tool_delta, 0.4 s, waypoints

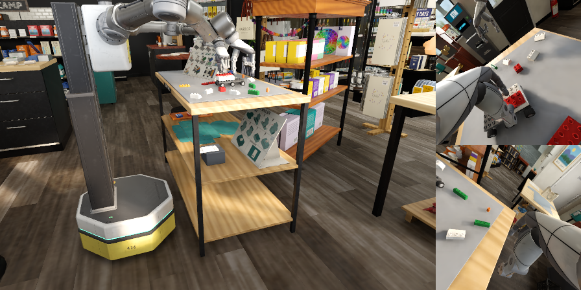R 114 177 1307, -1 100 0, 95 0 32, 50, tips 11 6 133, 17 96 135, 7 47 80, -11 44 71. L 17 233 1685, 1 100 0, -37 0 93, 12, tips 16 -31 122, 18 -71 123, 7 -47 78, -11 -44 70. Base. Camera 1167, -1 38 92, 100 2 0

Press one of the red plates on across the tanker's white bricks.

R500500500500500500499t500500500i500500500m500500500r500500500 L482498499500501500489t502492500i501508500m500500502r500500502 B500500500
